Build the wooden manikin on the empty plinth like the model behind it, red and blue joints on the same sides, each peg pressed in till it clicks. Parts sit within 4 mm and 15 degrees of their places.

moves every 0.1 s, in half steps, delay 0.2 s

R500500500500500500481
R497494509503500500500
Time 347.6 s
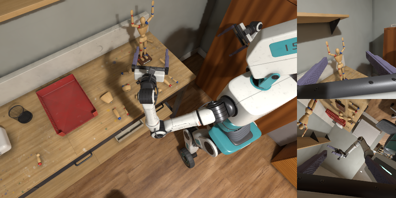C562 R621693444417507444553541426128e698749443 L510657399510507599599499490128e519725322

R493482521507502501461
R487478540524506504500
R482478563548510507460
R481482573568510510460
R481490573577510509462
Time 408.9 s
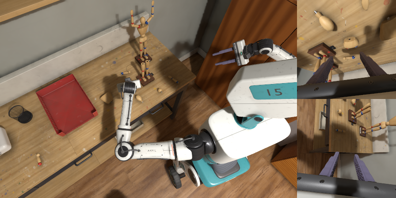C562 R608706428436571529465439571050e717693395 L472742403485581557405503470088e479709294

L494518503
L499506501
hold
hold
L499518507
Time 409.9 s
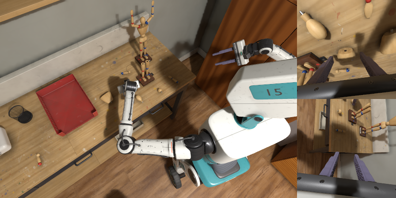C562 R608706428436571529464439571050e717693395 L469756406481584551406500465088e480714298

hold
L500502500
L500500500500500500460
L500500500500500500490
L500500500500500500490
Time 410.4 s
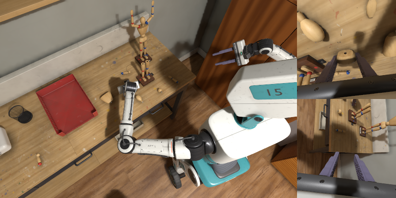C562 R608706428436571529464439571050e717693395 L468758407481584551406500465060e481714299

L500500500500500500490
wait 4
L500482500
L503460503
L510426507499506504500
L519402512497514511500e496470527
L523398516496532527500
L527408521494550541500
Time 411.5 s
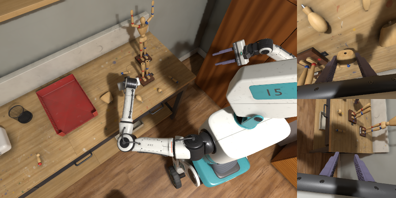C562 R608706428436571529464439571050e717693395 L470743409480583552405496469060e480710302

L527422521490560551500
L527430521487562557500
L527440521486562558500
L527446521485564560500
L526450519482564563500
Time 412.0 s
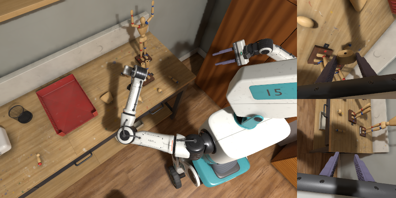C562 R608706428436571529465439571050e717693395 L478722414471577557416451523060e481703310

L525452521482562566500
L526458519479560566500
L526462519478558567500e505472518
L526464519475556567500e503470517
L527466521473556569500
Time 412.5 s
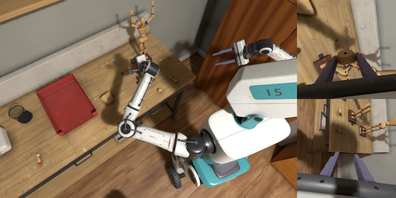C562 R608706428436571529464439571050e717693395 L485710419461567563485428567060e482697315

L527470521472554570500
L529472522471552571500
L530476520468548572500
L532486522469546570500
L530508523473536557500
